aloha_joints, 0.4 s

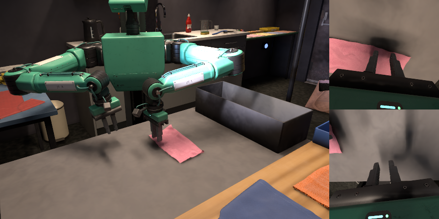R joints 84 36 -83 105 93 -88 41, 541 -100 72, -8 14 -99, 47 -87 -17, 22. L joints 93 28 -100 101 91 -83 13, 557 81 33, -2 4 -100, -87 -50 0, 28. Torso joints 447. Base. Camera 1437 32 534, -91 9 -40, 10 99 -2
[1.626, 0.482, -1.753, 1.766, 1.595, -1.447, 0.227, 0.26, 1.461, 0.624, -1.450, 1.840, 1.625, -1.541, 0.719, 0.20, 0.447, 0.000, 0.000, 0.000]

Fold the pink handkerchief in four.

[1.594, 0.496, -1.766, 1.778, 1.553, -1.413, 0.163, 0.26, 1.461, 0.624, -1.450, 1.840, 1.625, -1.541, 0.719, 0.20, 0.447, 0.000, 0.000, 0.000]
